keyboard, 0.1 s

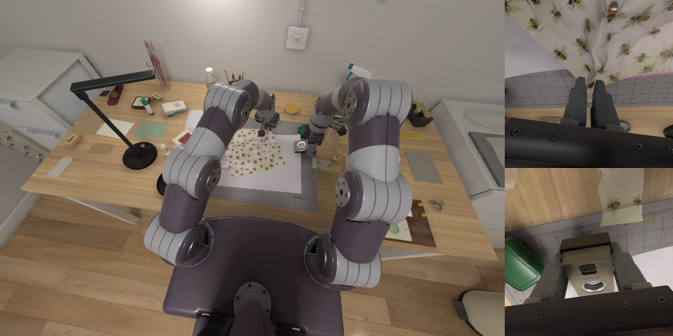R 246 637 470, 1 100 0, -16 0 -99, 56. L 77 651 596, 15 94 30, -90 0 44, 12. Base. Camera 684, 0 87 50, 100 0 0

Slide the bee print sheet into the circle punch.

R> x10 L> a8 w2 q3 x1
